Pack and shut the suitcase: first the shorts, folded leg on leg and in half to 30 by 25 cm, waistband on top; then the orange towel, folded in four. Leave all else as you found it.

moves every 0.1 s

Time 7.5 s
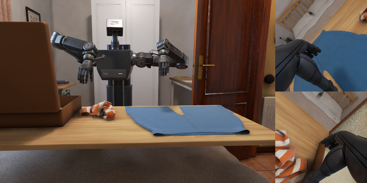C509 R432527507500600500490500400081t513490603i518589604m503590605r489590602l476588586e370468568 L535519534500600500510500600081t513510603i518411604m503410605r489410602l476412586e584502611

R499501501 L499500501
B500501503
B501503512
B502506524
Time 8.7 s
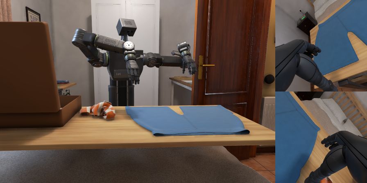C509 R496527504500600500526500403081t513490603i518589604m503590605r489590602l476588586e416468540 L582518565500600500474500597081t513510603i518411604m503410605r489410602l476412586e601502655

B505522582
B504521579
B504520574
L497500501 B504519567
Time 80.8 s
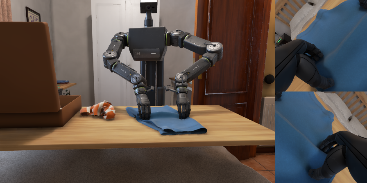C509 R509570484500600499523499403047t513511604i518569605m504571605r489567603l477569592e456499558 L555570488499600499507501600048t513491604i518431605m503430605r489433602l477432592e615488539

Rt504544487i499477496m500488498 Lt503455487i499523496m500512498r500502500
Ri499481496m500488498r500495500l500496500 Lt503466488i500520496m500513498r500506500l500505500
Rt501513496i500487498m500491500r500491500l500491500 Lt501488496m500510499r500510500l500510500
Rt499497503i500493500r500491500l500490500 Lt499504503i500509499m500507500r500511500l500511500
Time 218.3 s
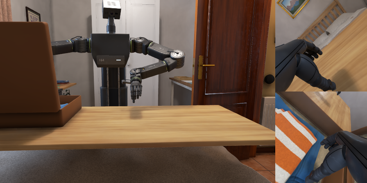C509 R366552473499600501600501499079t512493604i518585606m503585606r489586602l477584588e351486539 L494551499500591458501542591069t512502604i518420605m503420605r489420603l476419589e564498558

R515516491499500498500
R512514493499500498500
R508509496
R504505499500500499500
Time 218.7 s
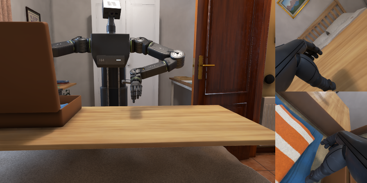C509 R371557469501600500600499499080t513493604i518586605m503585606r489586602l477584588e357490535 L494551499500591458501542591069t512502604i518420605m503420605r489420603l476419589e564498558

hold
hold
hold
R499504501
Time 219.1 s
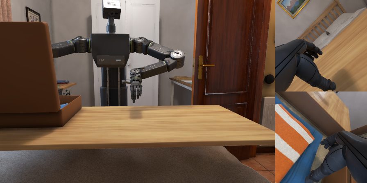C509 R372557469502600500600498499080t513493604i518586605m503585606r489586602l477584588e358490535 L494551499500591458501542591069t512502604i518420605m503420605r489420603l476419589e564498559

R498507502500500501500
R496511503
R495513504
R495514504500500501500
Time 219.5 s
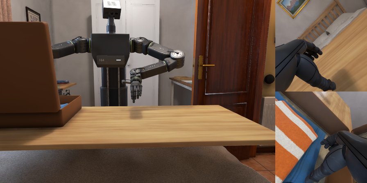C509 R371560470501600500600499499080t513493604i518586605m503585606r489586602l477584588e359492535 L494551499500591458501542591069t512502604i518420605m503420605r489420603l476419589e564498558

R496512503
R497508504
R498504504
R499501505
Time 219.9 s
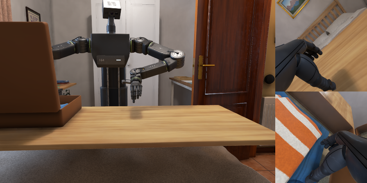C509 R369564471501600500600499499080t513493604i518586605m503585606r489586602l477584588e360494535 L494551499500591458501542591069t512502604i518420605m503420605r489420603l476419589e564498558

R499500506
R499500508e486490507
R499500508
R498501509
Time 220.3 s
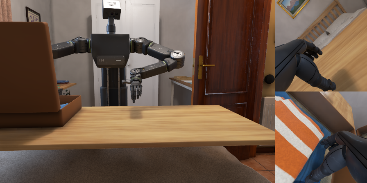C509 R369564473500600500600500499080t513493604i518586605m503585606r489586602l477584588e356492537 L494551499500591458501542591069t512502604i518420605m503420605r489420603l476419589e564498559

R499500508
R499501509
R499500508
R498501508
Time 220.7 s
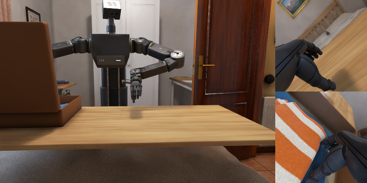C509 R368564475500600500600500499080t513493604i518586605m503585606r489586602l477584588e352491539 L494551499500591458501542591069t512502604i518420605m503420605r489420603l476419589e564498558

R499500507
R499501507
R499500506
hold
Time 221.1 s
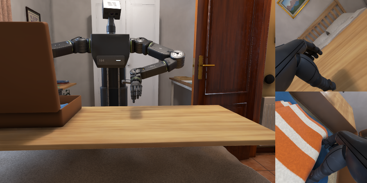C509 R368564477500600500600500499080t513493604i518586605m503585606r489586602l477584588e350490541 L494551499500591458501542591069t512502604i518420605m503420605r489420603l476419589e564498558

R500500502
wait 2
R501496500499500501500
R501492498
R501487498500500502500
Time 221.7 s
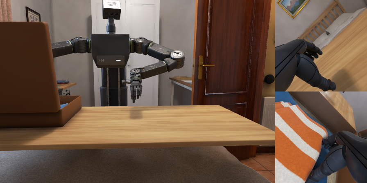C509 R368562477500600500600500499080t513493604i518586605m503585606r489586602l477584588e349489541 L494551499500591458501542591069t512502604i518420605m503420605r489420603l476419589e564498558

R502485498500500502500
R502485499500500503500
R502485501
R502486506500500503500
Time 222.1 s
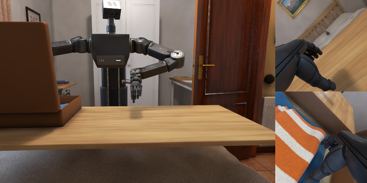C509 R368557476497600500600503499080t513493604i518586605m503585606r489586602l477584588e348486542 L494551499500591458501542591069t512502604i518420605m503420605r489420603l476419589e564498558

R503487512
R504489519500500503500
R503491523e481484518
R503495525500500502500e482486519
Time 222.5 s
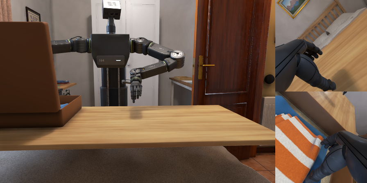C509 R369553481494600500600506499080t513493604i518586605m503585606r489586602l477584588e342481547 L494551499500591458501542591069t512502604i518420605m503420605r489420603l476419589e564498558

R503498525e485488516
R503501525501500502500e486492518
R503502526e487494517
R503503526
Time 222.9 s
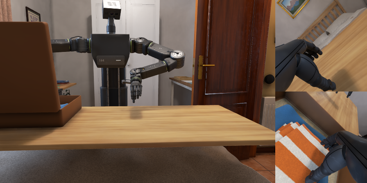C509 R370553490491600500600509499080t513493604i518586605m503585606r489586602l477584588e337478553 L494551499500591458501542591069t512502604i518420605m503420605r489420603l476419589e564498558

R503504525500500501500
R502505523
R501506522500500501500
R501507521
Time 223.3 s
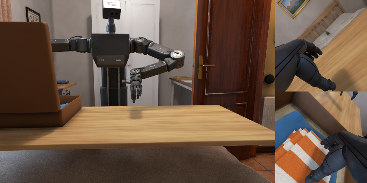C509 R371554497490600500600510499080t513493604i518586605m503585606r489586602l477584588e333478559 L494551499500591458501542591069t512502604i518420605m503420605r489420603l476419589e564498558

R501510520
R500511516
R500513512
R500512507
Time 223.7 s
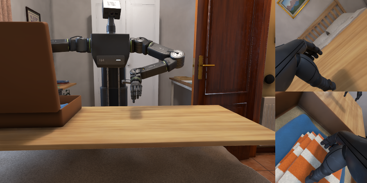C509 R371558503490599500599510499080t513493604i518586605m503585606r489586602l477584588e331479562 L494551499500591458501542591069t512502604i518420605m503420605r489420603l476419589e564498558

R501512503
R500508502
R500505503
R500501504
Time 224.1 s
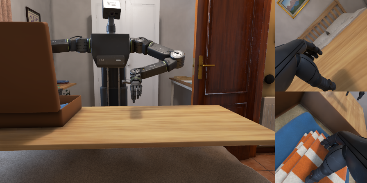C509 R371561504490600500600510499080t513493604i518586605m503586606r489586602l477584588e331480562 L494551499500591458501542591069t512502604i518420605m503420605r489420603l476419589e564498558

R500500505
R500500505m501500500
R500501505
R501501504
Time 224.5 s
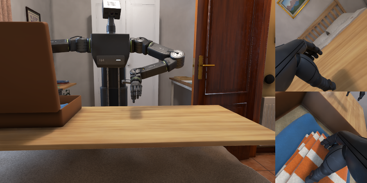C509 R370560505490600500600510499080t513493604i518586605m503586606r489586602l477584588e331480563 L494551499500591458501542591069t512502604i518420605m503420605r489420603l476419589e564498558

R501501504
hold
hold
hold
R500502501
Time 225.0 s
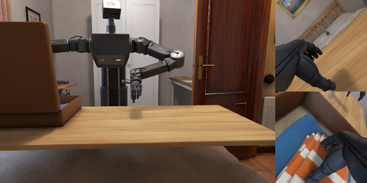C509 R371561506490600500600510499080t513493604i518586605m504586606r489586602l477584588e330479564 L494551499500591458501542591069t512502604i518420605m503420605r489420603l476419589e564498558

hold
R500503501m500500499
R500502502
R500501504
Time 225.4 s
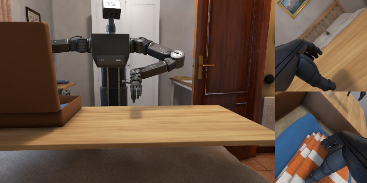C509 R371561506490600500600510499080t513493604i518586605m504585605r489586602l477584588e331480564 L494551499500591458501542591069t512502604i518420605m503420605r489420603l476419589e564498558

R500501505
R500501506i500499500
R500501506
R500501505m500500501
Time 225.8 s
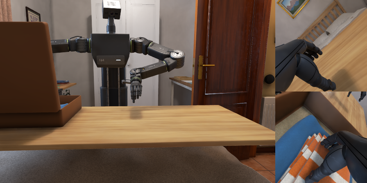C509 R370561508490600500600510499079t513493604i518585605m503586605r489586602l477584588e330480565 L494551499500591458501542591069t512502604i518420605m503420605r489420603l476419589e564498558

R501501505
hold
hold
hold
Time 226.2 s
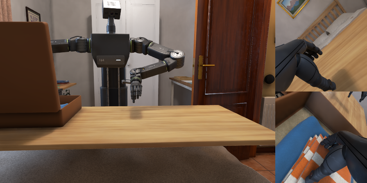C509 R371561509490600500600510499079t513493604i518585605m503586605r489586602l477584588e330480566 L494551499500591458501542591069t512502604i518420605m503420605r489420603l476419589e564498558

hold
R500496501i500501500 L499497498500500502500
R500492501 L497493496501500505500i500499500m500499500r500499500l500499500
R501488501 L496489493501500508500
R501486501500501500500 L495487492501500509500
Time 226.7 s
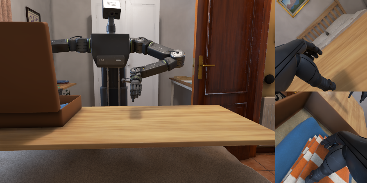C509 R370559509490600500600510499080t513493604i518586605m503586606r489586602l477584588e329479567 L493549497496591459499541591070t512502604i518419605m503419605r489419603l476419589e564497558

R502485501500501499500 L494485491502499510500
R501484501500501499500 L493484490502499510500t500501500
R500483502500501499500 L492482488502499511500
R500482503500502499500 L491481487502499512500i500499500m500499500r500499500l500498499
